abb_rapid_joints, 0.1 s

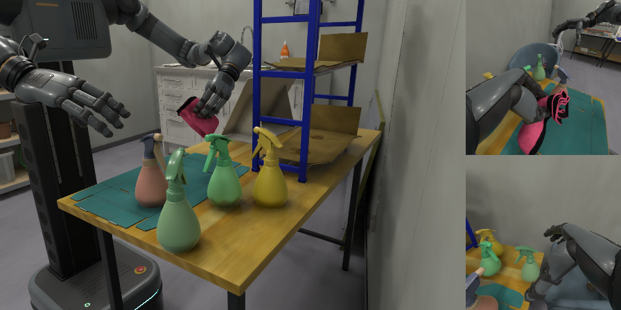R joints 8 60 -20 119 52 -36 50, 589 -213 270, 17 57 -80, 98 -2 20, 96, tips 17 -21 117, 30 114 119, 6 115 120, -19 115 116. L joints 20 51 -22 105 97 -67 -1, 504 141 219, -43 -47 -77, -75 67 1, 6, tips 12 -27 123, 24 -48 124, 6 -50 126, -12 -46 120. Torso joints 728. Base. Camera 1148 -535 413, -58 75 -34, 79 61 -1
T_ROB_R: MoveAbsJ [7.6,60.4,-19.8,118.5,51.7,-36.5,49.7], vmax, fine, tool0;
T_ROB_R: g_MoveTo 96.0;
T_ROB_R: Set_thumb [16.6,-21.1,117.3];
T_ROB_R: Set_index [29.9,113.8,119.0];
T_ROB_R: Set_middle [5.6,114.9,120.0];
T_ROB_R: Set_ring [-18.8,114.8,116.2];
T_ROB_L: MoveAbsJ [19.9,51.1,-21.9,105.2,96.8,-67.4,-0.8], vmax, fine, tool0;
T_ROB_L: g_MoveTo 5.6;
T_ROB_L: Set_thumb [12.2,-27.1,123.0];
T_ROB_L: Set_index [23.6,-48.0,124.1];
T_ROB_L: Set_middle [5.6,-50.4,126.3];
T_ROB_L: Set_ring [-12.5,-45.7,119.6];
Set_torso [728.4];
Set_base [0.0,0.0,0.0];

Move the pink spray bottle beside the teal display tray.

T_ROB_R: MoveAbsJ [3.3,55.2,-21.3,116.4,54.3,-28.5,48.1], vmax, fine, tool0;
T_ROB_R: Set_thumb [16.7,-20.3,118.1];
T_ROB_R: Set_index [29.8,113.2,119.5];
T_ROB_R: Set_middle [5.6,114.2,120.7];
T_ROB_R: Set_ring [-18.3,115.0,116.1];
T_ROB_L: g_MoveTo 0.0;
T_ROB_L: Set_thumb [20.7,-63.1,108.3];
T_ROB_L: Set_index [21.5,-27.0,113.1];
T_ROB_L: Set_middle [5.6,-36.9,118.2];
T_ROB_L: Set_ring [-11.8,-44.0,118.7];
